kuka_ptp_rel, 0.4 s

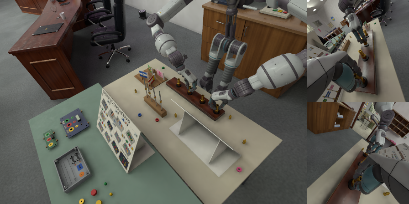R joints 64 29 -89 103 73 -48 -27, 479 114 86, 1 0 -100, -9 100 0, 8, tips 19 41 153, 33 67 154, 9 72 154. L joints 74 77 -106 108 104 -24 -50, 476 365 83, 1 0 -100, -50 87 -1, 8, tips 22 -43 153, 33 -71 154, 8 -71 154. Torso joints 565. Base. Camera 1160 815 1017, -31 -61 -73, -80 58 -14

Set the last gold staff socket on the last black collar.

R: PTP_REL {A1 -2.78, A2 0.56, A3 1.91, A4 2.81, A5 -12.59, A6 -0.01, A7 17.40}
R: GRIP(0.0)
R: SET_thumb({thumb_x 0.9, thumb_y 1.2, thumb_z 0.0})
R: SET_index({index_x 0.8, index_y 0.8, index_z 1.0})
L: PTP_REL {A1 -2.21, A2 -5.34, A3 6.29, A4 -7.89, A5 12.02, A6 -21.97, A7 -33.25}
L: GRIP(0.0)
